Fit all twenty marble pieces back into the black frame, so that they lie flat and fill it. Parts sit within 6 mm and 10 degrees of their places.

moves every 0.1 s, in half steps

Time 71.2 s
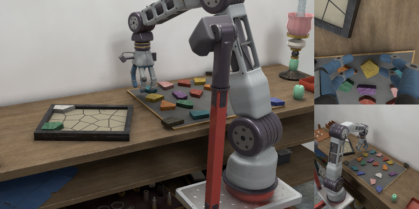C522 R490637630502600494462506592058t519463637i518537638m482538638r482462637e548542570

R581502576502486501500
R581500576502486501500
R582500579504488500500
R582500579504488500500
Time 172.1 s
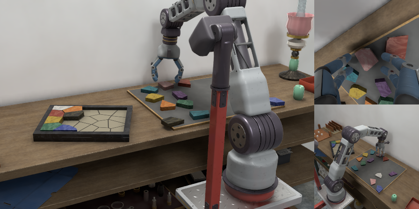C522 R511641670493600501600507496070t519457645i518543645m482543645r482457645e552549589

R497504501500462494500
R499502502500462496500
R499502502502462496500
R498504499502466496500
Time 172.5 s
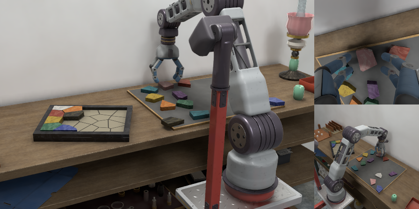C522 R511641671498600500596502528070t519457645i518543645m482543645r482457645e551550591

R498502499502472496500
R500502500502482496500
R500502500501488498500
hold
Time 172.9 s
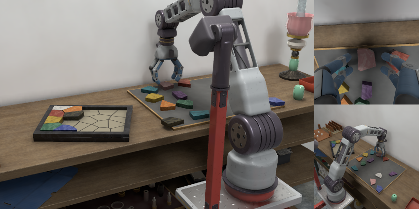C522 R511642670500600501591499542070t519457645i518543645m482543645r482457645e550550591

hold
hold
R502516501t500504495i500496495m500496495r500504495
R502530501t500505493i500495493m500495493r500505493
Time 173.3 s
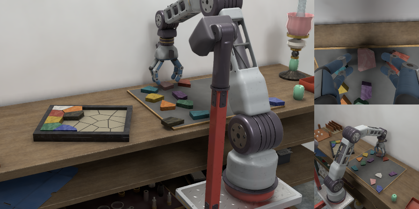C522 R511643670500600501590499543067t519459643i518541644m482541643r482458644e550551591

R500534500t500505493i500495493m500495493r500505493
R500526500503500499500t500503495i500496493m500496493r500504493
R500518500t500502497i500496493m500496493r500504493
R500508500500500500500i500496494m500496494r500504494
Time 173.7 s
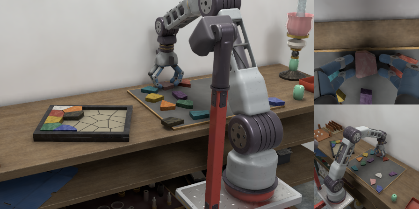C522 R511649671501600502590499543054t519464636i518534634m482534634r482466634e549552592

Rt500502498i500495497m500495497r500505497
Rt500503496i500495499m500499500r500501500
Rt500504496i500495500m500500501r500500501
Rt500504498i500495500
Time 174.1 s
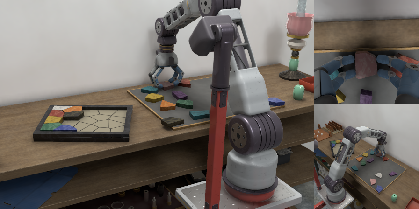C522 R511649671501600501590499543045t519468632i518528631m482533632r482466632e549552593

Rt500504499i500495500
Ri500495500
Rt500500501i500496498m500496499r500505499
Rt500503499i500492496m500491497r500510497
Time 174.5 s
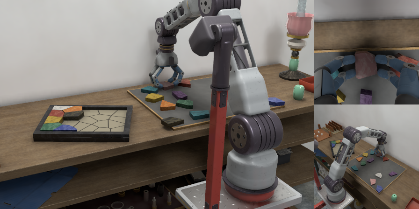C522 R511649671501600501590499543040t519469631i518526631m482532632r482467633e549552593

Rt500503499i500494497m500493498r500508498
Ri500495498m500495499r500507498
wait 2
R500496500
R500490500
R500476500500498500500
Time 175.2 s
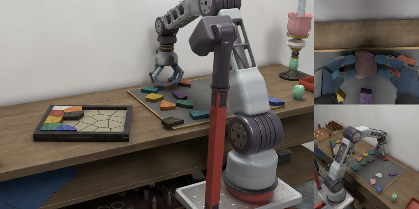C522 R511648671501600501590499543039t519470631i518525630m482531632r482468632e549551592

R497466497500494500500
R488464482500484500500i500494498m500494499r500508498
R477470467500474500500t500504499i500493497m500493498r500509498
R467478454500466500500t500508498i500489497m500490496r500509496
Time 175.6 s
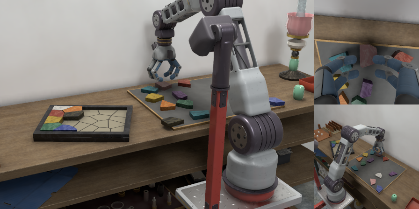C522 R507641666501600501583499556030t519473630i518519628m482525630r482476630e550549588

R461488447500464500500t500507498i500491498m500491496r500508496
R462494446500464500500t500499501i500503503m500501501r500500501
R478496465499476502500t500499502i500503504m500501503r500501503
R492498488t500503502i500499503m500498503r500502503
